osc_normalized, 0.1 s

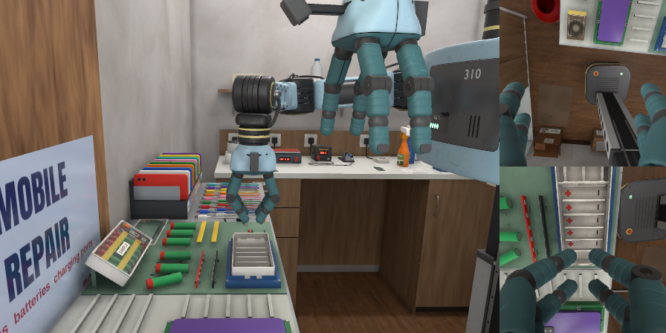R 471 -48 129, 1 -1 -100, -100 9 -1, 11, tips 19 -14 131, 19 14 131, -19 14 131, -19 -14 131. L 396 252 316, 0 0 -100, 0 -100 0, 112, tips 19 66 131, 19 -66 131, -19 -66 131, -19 66 131. Base. Camera 557 599 351, -12 -97 -20, -99 12 1

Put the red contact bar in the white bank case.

[0.011, -0.001, -0.005, 0.000, 0.000, 0.000, 0.80, 0.000, 0.000, 0.000, 0.000, 0.000, 0.000, 0.000, 0.000, 0.000, 0.000, 0.000, 0.000, 0.012, -0.001, -0.004, 0.000, 0.000, 0.000, -1.00, 0.000, 0.000, 0.000, 0.000, 0.000, 0.000, 0.000, 0.000, 0.000, 0.000, 0.000, 0.000, 0.114, -0.022, 0.000]
